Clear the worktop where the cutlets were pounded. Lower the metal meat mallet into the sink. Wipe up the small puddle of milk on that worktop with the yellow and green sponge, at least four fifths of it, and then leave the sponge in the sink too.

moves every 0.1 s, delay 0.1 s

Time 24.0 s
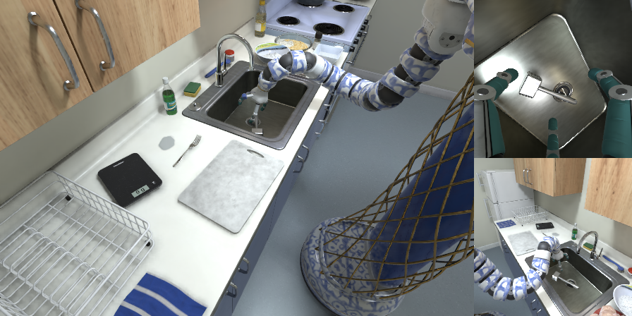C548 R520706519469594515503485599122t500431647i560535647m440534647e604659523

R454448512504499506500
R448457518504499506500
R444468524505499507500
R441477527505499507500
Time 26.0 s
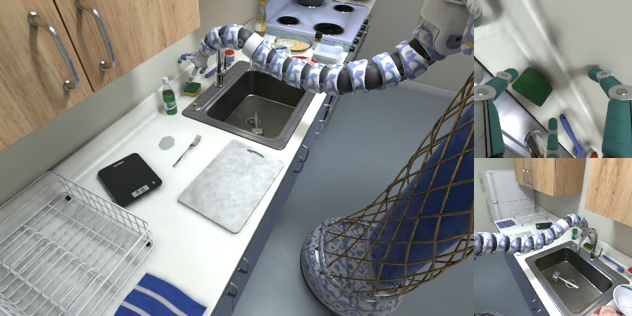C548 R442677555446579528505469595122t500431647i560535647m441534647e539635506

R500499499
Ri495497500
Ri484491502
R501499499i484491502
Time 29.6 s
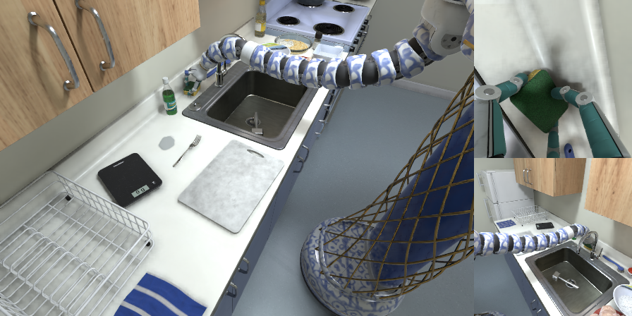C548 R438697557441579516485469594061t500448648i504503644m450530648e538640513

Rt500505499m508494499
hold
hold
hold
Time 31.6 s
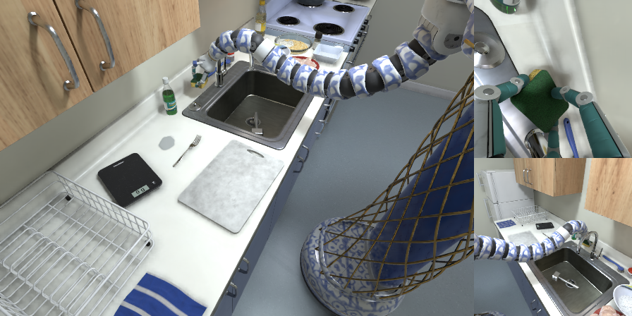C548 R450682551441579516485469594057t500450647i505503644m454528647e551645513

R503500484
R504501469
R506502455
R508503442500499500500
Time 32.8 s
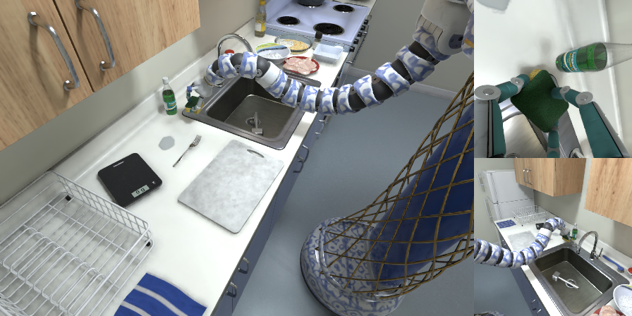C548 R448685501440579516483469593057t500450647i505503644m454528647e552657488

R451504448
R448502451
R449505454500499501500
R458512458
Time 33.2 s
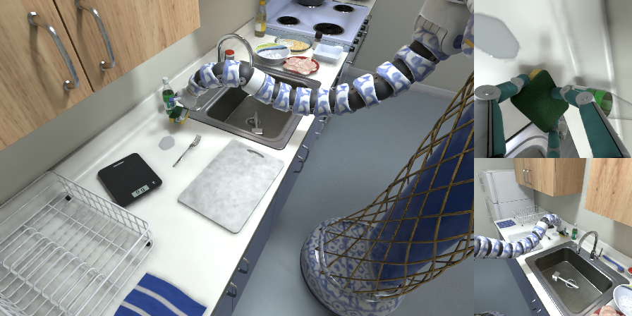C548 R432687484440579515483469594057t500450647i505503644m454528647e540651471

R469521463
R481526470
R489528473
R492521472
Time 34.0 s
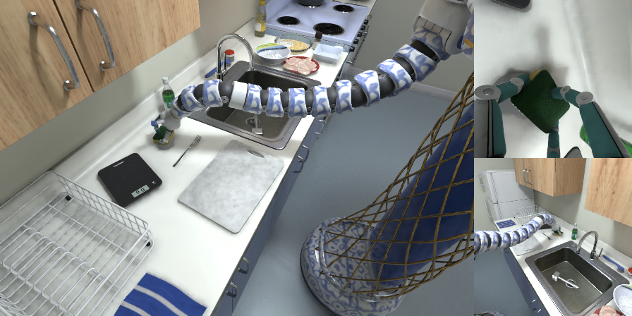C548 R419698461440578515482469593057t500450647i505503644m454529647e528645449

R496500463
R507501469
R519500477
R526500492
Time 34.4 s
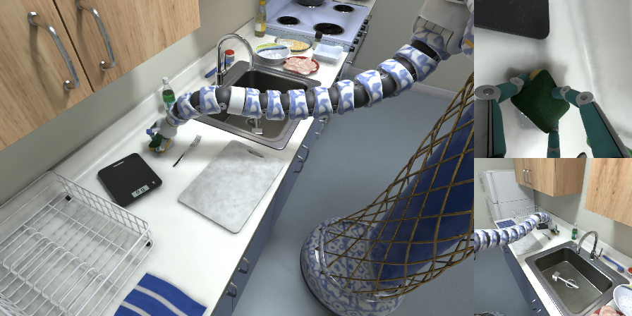C548 R418698450440578515482469593057t500450647i505503644m454529647e527643440

R527500506
R523499520
R517500530
R513498536
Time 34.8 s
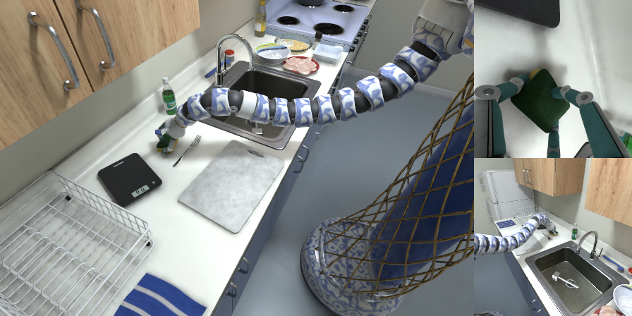C548 R426699452440578515482469593057t500450647i505503645m455528647e534652443

R511499539
R511492536
R511484533
R510479525
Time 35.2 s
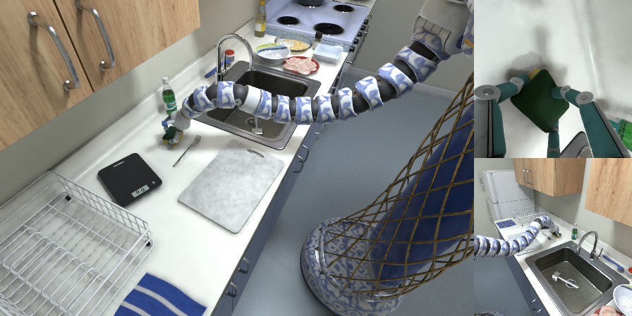C548 R430697464440579515482469593057t500450647i505503645m455528647e537656453

R508481518
R505487510
hold
hold
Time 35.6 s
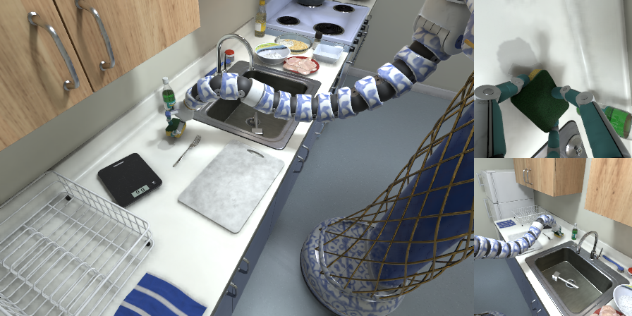C548 R432692471440579515482469593057t500450647i505503644m455528647e539655460

hold
hold
R501496499
R501491499e500491500
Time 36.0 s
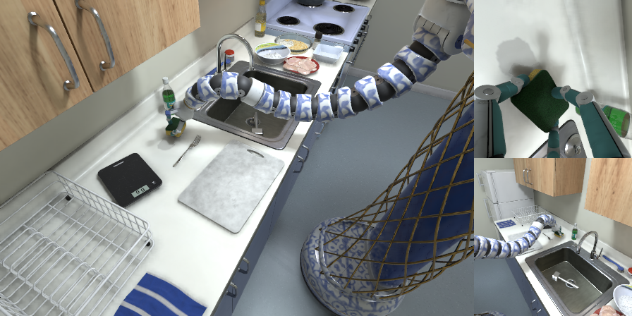C548 R432692471440579515482469593057t500450647i505503644m455528647e539654460

R501482499e500482500
R501473499e499471499
R501467498e499467500
R501464498e499466500
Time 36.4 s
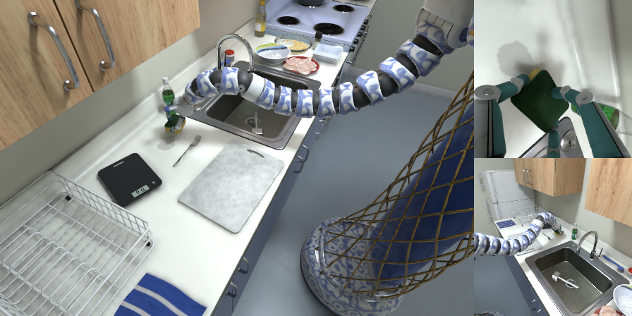C548 R432686471440579514482469593057t500450647i505503644m455528647e539650460

R501473500e497476501
R501483499e498485500
R500487500
Re498492499
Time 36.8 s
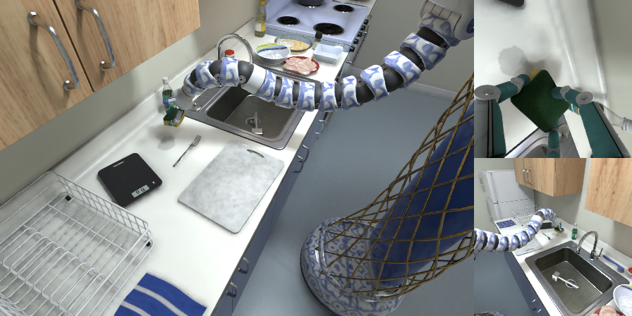C548 R432678471440579515482469593057t500450647i505503644m455528647e539641461

R501488499e500488499
R501489499e501486499
hold
Re499495500
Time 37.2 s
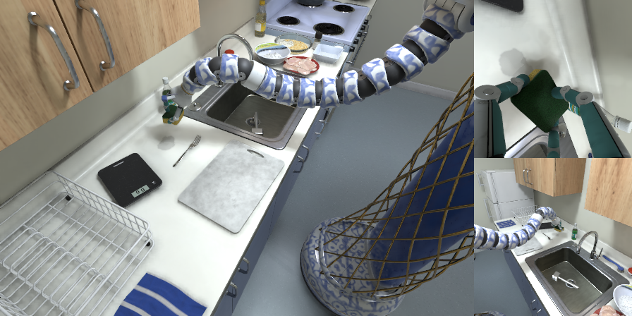C548 R432675471440578515482469593057t500450647i505503644m455528647e539637460

R501498499
hold
hold
R501499499
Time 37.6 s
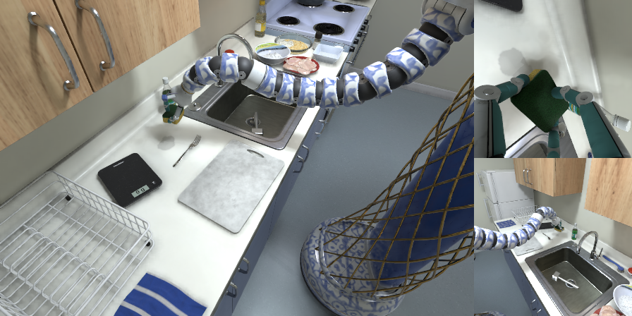C548 R432674471440578515482469593057t500450647i505503644m455528647e539636461

R501499499
hold
hold
R505499502
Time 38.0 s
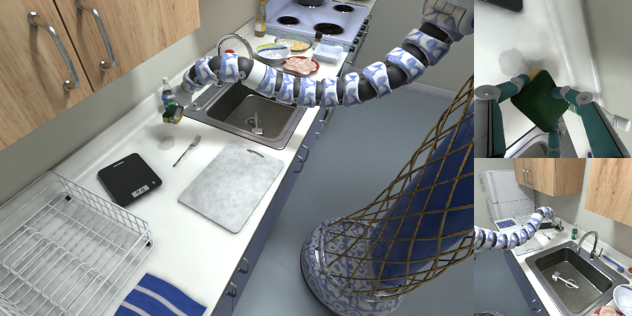C548 R432674471440578515482469593057t500450647i505503644m455528647e539636460

R510500506
R520501515500499499500e514507521
R531502524500498498500
R542504533500497497500
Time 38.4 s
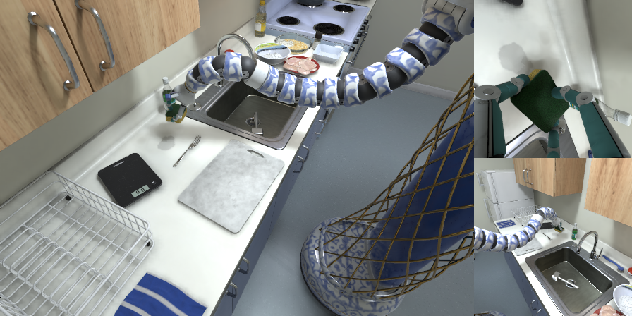C548 R436674474440579514482469593057t500450647i505503644m455528647e541638463

R551508540499497496500
R554506543499496496500
R556507544499496495500
R557507545499495495500
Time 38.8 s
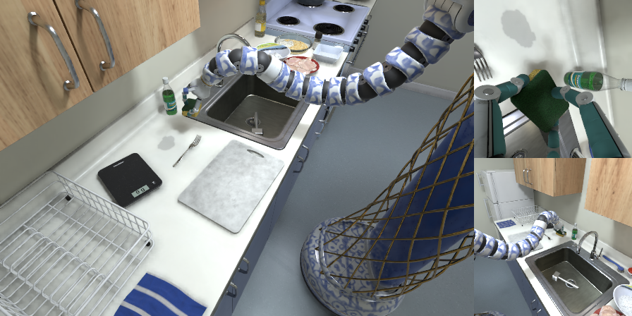C548 R452677487442581512477470593057t500450647i505503644m455528647e553643479

R556506544499495495500
R558508546499495494500e543507552
R557506545499496494500e542503550
R556507545499496495500
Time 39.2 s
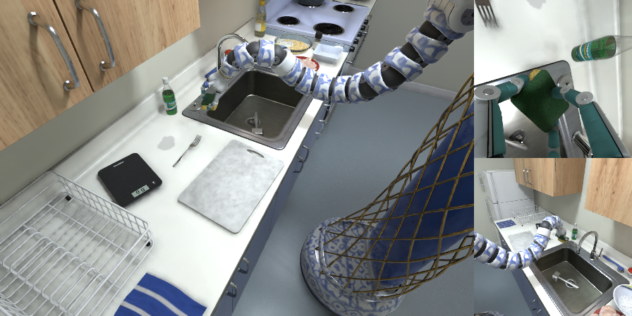C548 R470679502446584508471472592057t500450647i505503644m455528647e567648497

R556510544499496495500
R554518543499496495500
R551527541499497496500
R542538534499498497500
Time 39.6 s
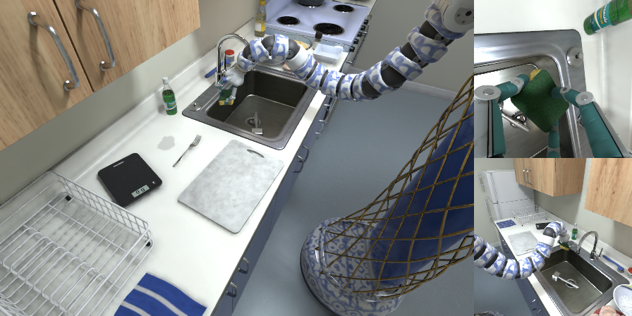C548 R488683517450586505466474590057t500450647i505503644m455528647e581650511

R534549526
R524558517500499499500
R515563509
R507564504e516530492
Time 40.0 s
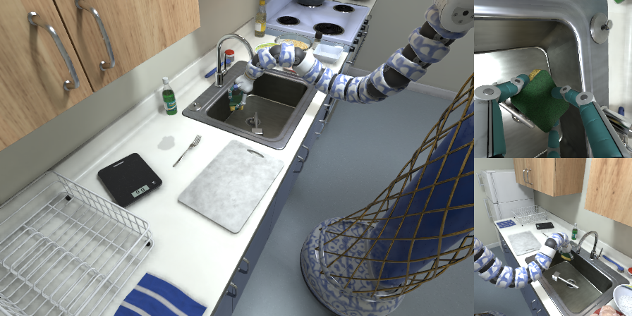C548 R498700526452587504464476590057t500450647i505503644m455528647e594658517

R504567501e511529489
R502567500
R502566499
R501559499
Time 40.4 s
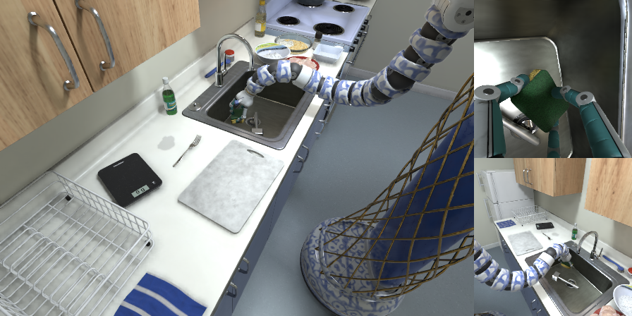C548 R500722527452588504463476590057t500450647i505503644m455528647e598668513

R501549499
R501537499
R501526498
R502516499
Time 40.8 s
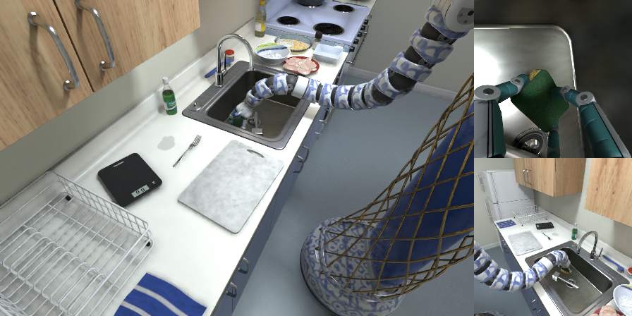C548 R499738527451587504463476590057t500450647i505503644m455528647e599676509

R501507499
hold
hold
Rt500506500i510505502m507494500
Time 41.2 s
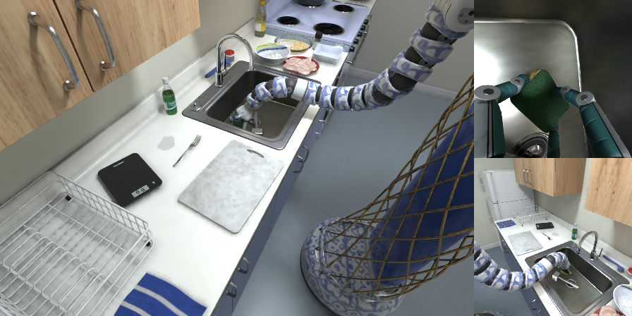C548 R500741527452587504464476590057t500450647i505503644m455528647e599678508

Rt500494500i550529500m497499500
Rt500479500i570541493m485506500
R500498499t500476499i560535492m481507499
Rt500480497i524514496m483507498
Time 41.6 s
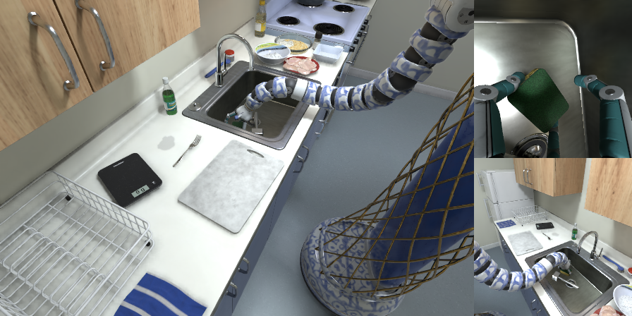C548 R500742527452587504464476590108t500437647i553531647m447531647e599678508

R501496499t500495499i498499502m494503499
R501492499t500503501i490494505m501500500
R501486499t500506502m504499501
R501476499t500504501
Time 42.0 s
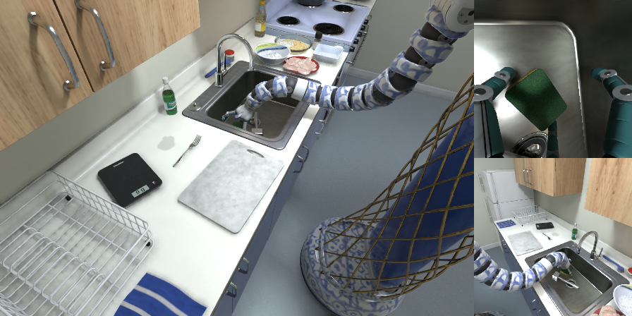C548 R500740526451587504464475590127t500428646i562536646m438535646e599677508

R501466499
R503455499
R503445498e501475515
R504437498
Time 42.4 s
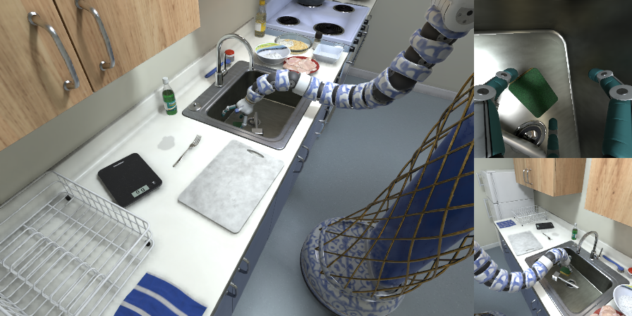C548 R500729526451587504464475590122t500431647i560535646m440535647e599674510

R506435497
R505432496
R506433496
R504437497
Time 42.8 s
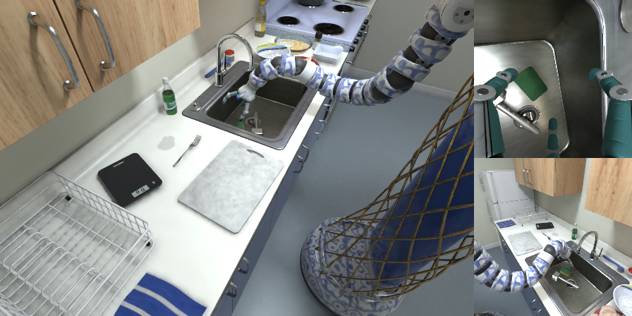C548 R502707525451587505464475590122t500431647i560535646m440535647e600665515

R504445497
R504458497
R503471498
R502483499e497490506
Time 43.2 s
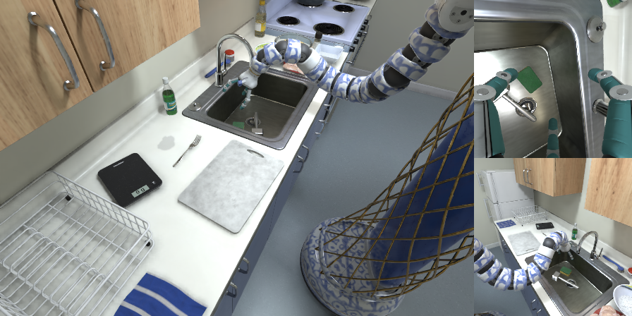C548 R503691525451587504464475590122t500431647i560535646m440535647e598657518

hold
hold
hold
hold
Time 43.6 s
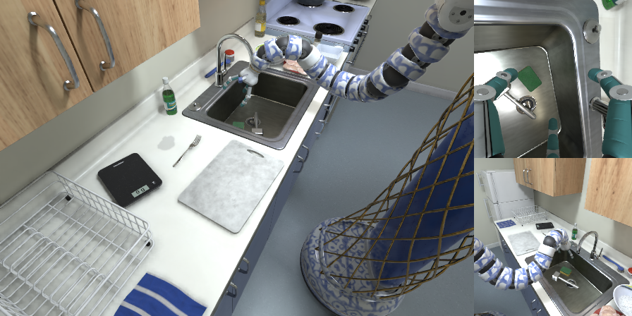C548 R503688525452587504464476590122t500431647i560535646m440535647e597654520

hold
hold
hold
hold
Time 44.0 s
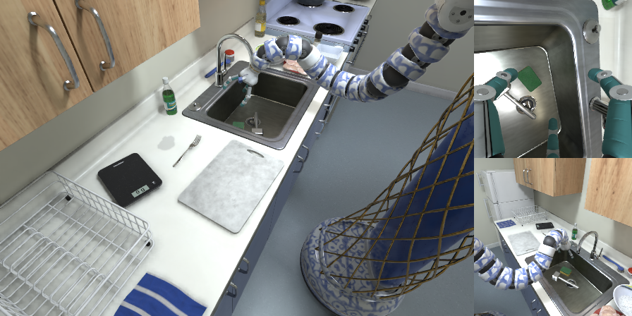C548 R503688525452587504464476590122t500431647i560535646m440535647e597654520

hold
hold
hold
hold
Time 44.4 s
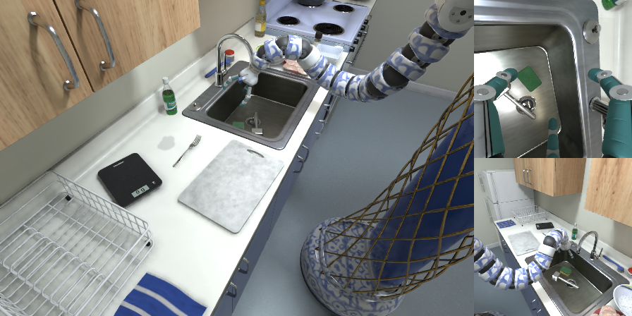C548 R503688525452587504464476590122t500431647i560535646m440535647e597654520

hold
hold
hold
hold
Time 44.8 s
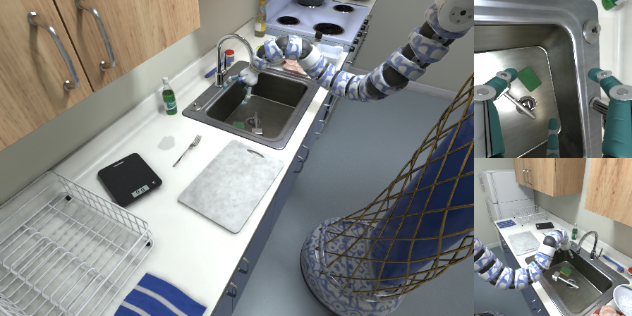C548 R503688525452587504464476590122t500431647i560535646m440535647e597654520

hold
hold
hold
hold
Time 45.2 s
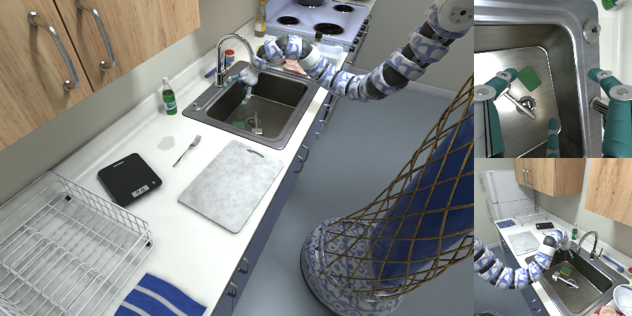C548 R503688525452587504464476590122t500431647i560535646m440535647e597654520

done
